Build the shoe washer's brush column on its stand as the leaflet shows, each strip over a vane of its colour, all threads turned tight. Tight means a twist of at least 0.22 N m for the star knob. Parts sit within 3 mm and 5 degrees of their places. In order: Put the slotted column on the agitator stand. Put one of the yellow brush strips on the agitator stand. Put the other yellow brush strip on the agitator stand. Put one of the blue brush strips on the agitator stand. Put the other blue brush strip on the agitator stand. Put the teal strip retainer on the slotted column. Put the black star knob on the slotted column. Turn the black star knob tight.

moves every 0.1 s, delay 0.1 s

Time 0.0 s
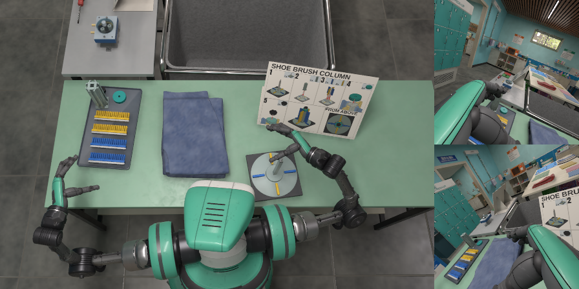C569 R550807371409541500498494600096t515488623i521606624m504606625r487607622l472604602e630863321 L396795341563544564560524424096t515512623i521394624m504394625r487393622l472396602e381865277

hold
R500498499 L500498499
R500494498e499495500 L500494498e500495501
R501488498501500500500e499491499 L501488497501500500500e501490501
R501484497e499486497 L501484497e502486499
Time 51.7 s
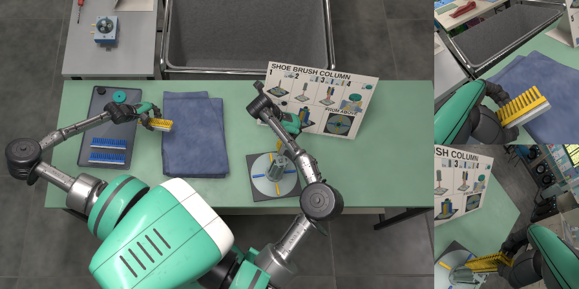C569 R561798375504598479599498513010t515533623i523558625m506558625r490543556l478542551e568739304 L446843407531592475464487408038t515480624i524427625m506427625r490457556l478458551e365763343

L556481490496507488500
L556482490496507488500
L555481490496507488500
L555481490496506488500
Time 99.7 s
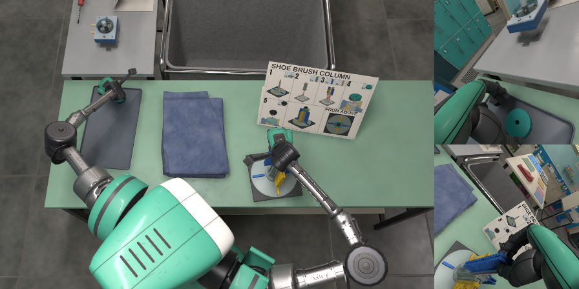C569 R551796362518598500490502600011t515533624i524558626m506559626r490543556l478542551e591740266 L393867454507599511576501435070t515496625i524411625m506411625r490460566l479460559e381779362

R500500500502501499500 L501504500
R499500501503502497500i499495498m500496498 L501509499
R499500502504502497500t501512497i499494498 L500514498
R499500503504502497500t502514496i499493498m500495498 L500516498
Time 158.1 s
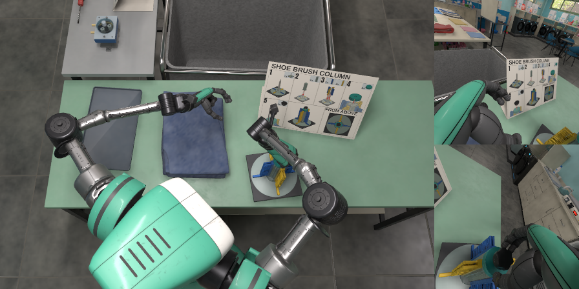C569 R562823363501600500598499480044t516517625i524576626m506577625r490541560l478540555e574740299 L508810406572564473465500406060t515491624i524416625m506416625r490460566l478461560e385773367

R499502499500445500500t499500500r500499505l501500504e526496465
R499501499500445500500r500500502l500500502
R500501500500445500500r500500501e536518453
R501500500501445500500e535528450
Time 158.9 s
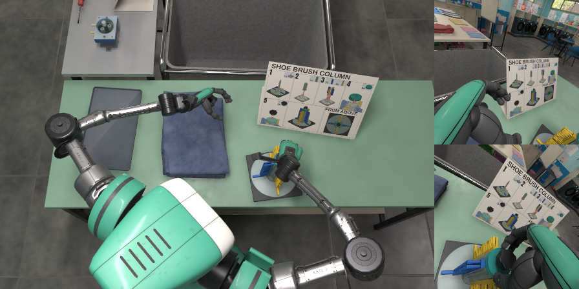C569 R562824363502600499517500598043t515518625i524576626m507576625r490540566l478539559e595749266 L508810406572564473465500406060t515491624i524416625m506416625r490460566l478461560e385773366

R503498502500464500500
R502499502501465500500
R502500501500465501500
R502500501500463501500
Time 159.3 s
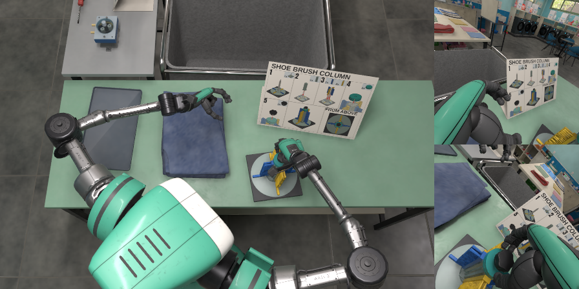C569 R562824363503600500464501593043t515518625i524576626m507576625r490540566l478539559e596754264 L508810406572564473465500406060t515491624i524416625m506416625r490460566l478461560e385773367

R500500501500459501500
R499500501500456500500
R499500501500451500500e493515532
R499499501499447500500
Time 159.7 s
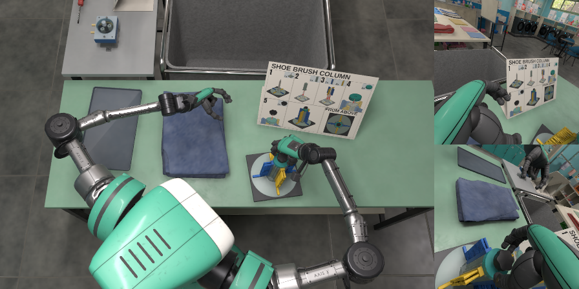C569 R562824363502600500416502555043t515518625i524576626m507576625r490540566l478539559e595762273 L508810406572564473465500406060t515491624i524416625m506416625r490460566l478461560e385773367

R499499501499445500500e481508549
R500500500499444499500
R500501500499444499500e471503548
R500501500499445499500
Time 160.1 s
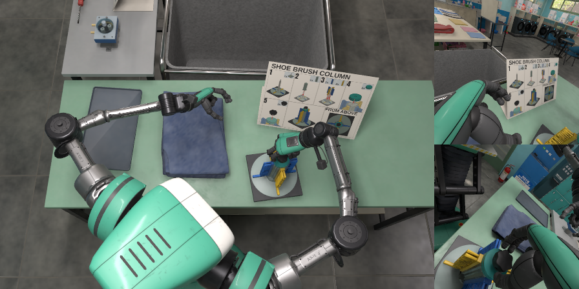C569 R562824364501600501403501476043t515518625i524576626m507576625r490540566l478539559e586765293 L508810406572564473465500406060t515491624i524416625m506416625r490460566l478461560e385773367

R500500500499449498500e470499537
R500500500499457498500
R501500500499475498500
R501500500499491498500
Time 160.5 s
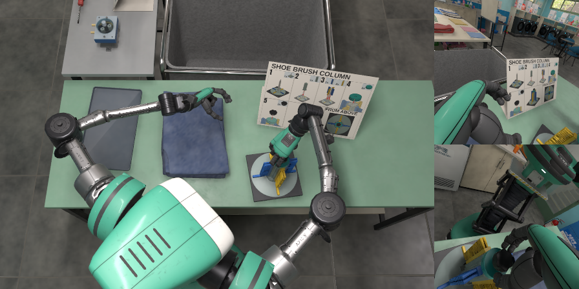C569 R562824364500600500436500424043t515518625i524576626m507576625r490540566l478539559e577765304 L508810406572564473465500406060t515491624i524416625m506416625r490460566l478461560e385773367

R501500499500498499500
hold
hold
R500499500500501499500t500503500i500497500m500497500
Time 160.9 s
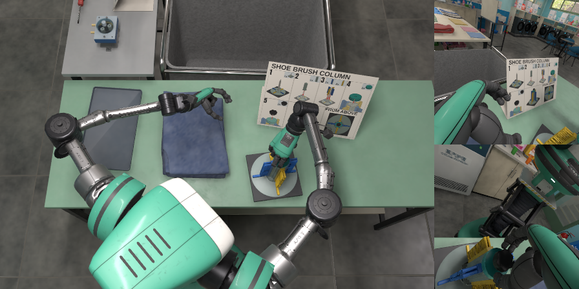C569 R562824363501600500442501419043t515518625i524576626m507576625r490540566l478539559e576765305 L508810406572564473465500406060t515491624i524416625m506416625r490460566l478461560e385773367

R500499500500503499500t500509500i500491500m500492500
R500500500500506500500t500503500i500496500m500497500
R500500500500509500500t500510498i499495499m499496499r500500499
R500500500500517500500t502521494i498491497m499491497r500500497l501500498e508499491
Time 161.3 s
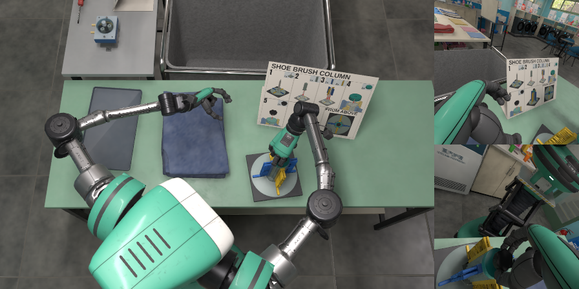C569 R562824364502600500438501421033t515522625i524570626m507570625r490540566l478539559e577765304 L508810406572564473465500406060t515491624i524416625m506416625r490460566l478461560e385773367

R500500500500526500500t503533489i498484496m499485495
R500499500501539501500t504532489i498484496m500486495r500500497l501500497e522498474
R500499499501549501500t504532488i498483495m500486495r500500497
R500499499501554501500l500500498
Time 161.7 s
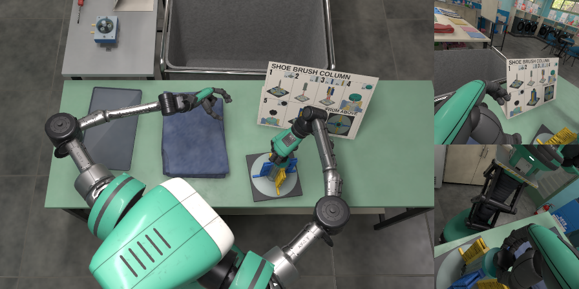C569 R562824364502600500413502450028t514525624i524569625m506568624r490540563l479539557e582765298 L508810406572564473465500406060t515491624i524416625m506416625r490460566l478461560e385773367

R500499499501556501500t505532488r500500497l500500498e527495452
R499499499501556501500l500501498
R499499499501555501500
R499499499501551501500r500501497l500501498e511486461
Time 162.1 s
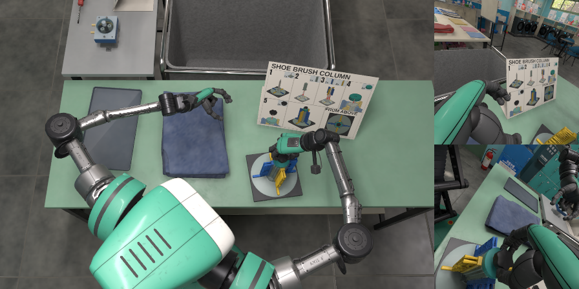C569 R562824364502600499404502529028t514525624i524569625m506568625r490540560l479540554e593763279 L508810406572564473465500406060t515491624i524416625m506416625r490460566l478461560e385773367

R499499499501546501500e504476470
R499499499501542500500
R499499499501538500500t507532488r500501499l500501498
R499500499500535500500
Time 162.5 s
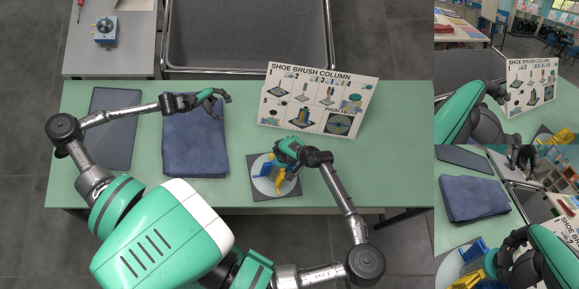C569 R563824363501600499452501588028t513526624i524569625m506568625r490541557l478541552e596753264 L508810406572564473465500406060t515491624i524416625m506416625r490460566l478461560e385773367

R498500499500535500500e498490498
R497501499500536500500i497483495m499485494r499501499e502508500
R497501499500537499500e504518504
R497501499500541499500e501519515
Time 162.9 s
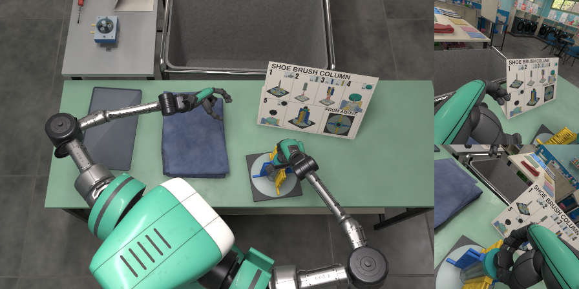C569 R563824363500600500503500600028t513526624i524569625m506568625r490542556l478542551e596754264 L508810406572564473465500406060t515491624i524416625m506416625r490460566l478461560e385773367

R496502499500549499500
R496503499500554499500
R496502500500555499500
R496502500499556499500e478498551
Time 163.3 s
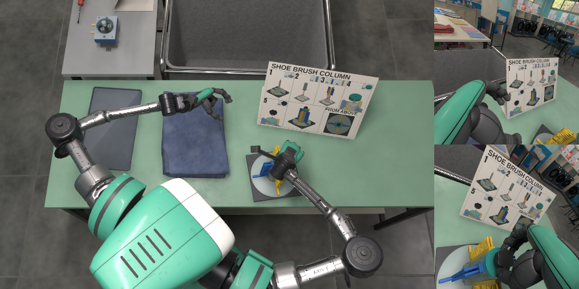C569 R562824363500600501569499572028t514526624i524570625m505569625r490542556l478542551e593757279 L508810406572564473465500406060t515491624i524416625m506416625r490460566l478461560e385773367

R497501500499556499500e474495549
R498500500499555499500
R498499500499555500500e470496540 Le500499500
R499499500498556500500e465483537
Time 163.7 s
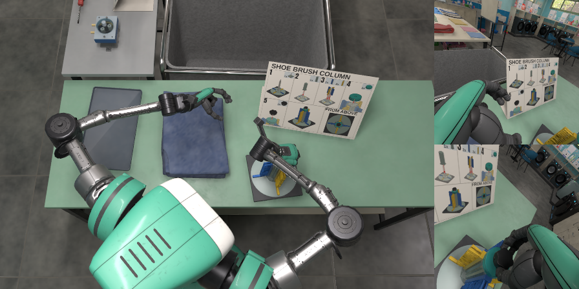C569 R562824363501600501600499509028t515526624i524570625m505568625r490542556l478542551e585756293 L508810406572564473465500406060t515491624i524416625m506416625r490460566l478461560e385773367

R499499500499556500500e464479532
R499498500499554499500e470488524
R500498500500548500500e478497519
R500498500500536500500e484496511
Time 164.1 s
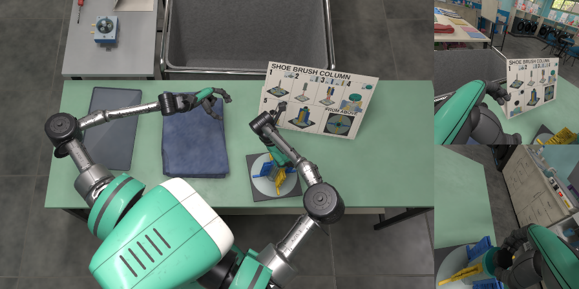C569 R562824363502600500568499427028t517526624i524570625m505568625r490542556l478542551e569750308 L508810406572564473465500406060t515491624i524416625m506416625r490460566l478461560e385773367

R500498499500518500500
Rt502531488i498481494r500501500
hold
hold
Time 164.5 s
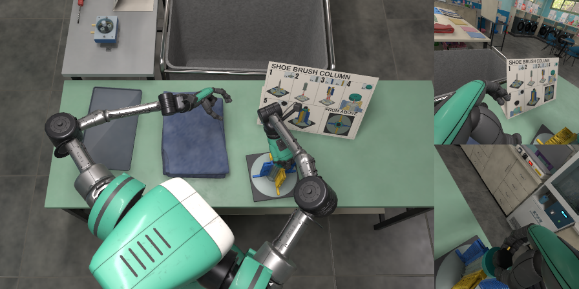C569 R562824363501600500549499413028t517526624i524570625m505567624r490543556l478542551e567749309 L508810406572564473465500406060t515491624i524416625m506416625r490460566l478461560e385773367

R500498499500499500500t501518495i498490498m500492497
R500498499500497500500t500502500i500499500m500499500r500499500
R500498499500494500500t500499500i500501500m500501500
R500499499500491500500t500499500i500502500m500502500
R500499500500483500500t500499500i500502500m500502500
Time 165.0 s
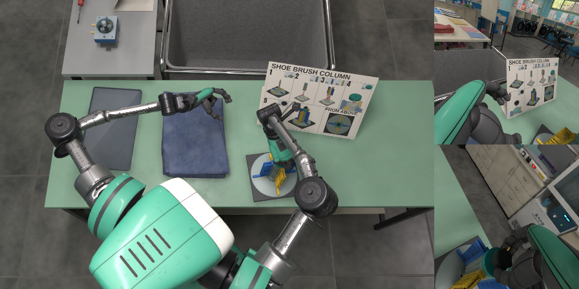C569 R562824363501600500556499417032t518523625i524572626m505569625r490542556l478542551e568748309 L508810406572564473465500406060t515491624i524416625m506416625r490460566l478461560e385773367

R500500500500474500500t499499500i500503500m500503500e502488494
R500500499500461500500t499493499i500506500m500507500r500499502l500499501
R500500499500450500500t498494500i500504500m501507500r500499506l501498505
R500500499500446499500t498496500i500501500m501504500r500499506l500498504e515481476
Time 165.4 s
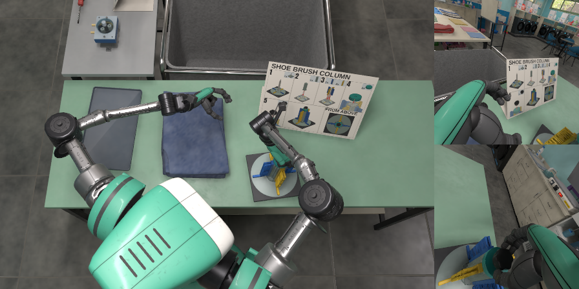C569 R562824363501600500591499459043t517518624i524577626m505575625r490541558l478541552e571743303 L508810406572564473465500406060t515491624i524416625m506416625r490460566l478461560e385773367

R500500499500445499500r500499504l500500505
R499501499499445500500r500500502l500499504e521487468
R498502499499445500500r500500502l501499504e530501462
R499502499500445500500r500500502e537515455
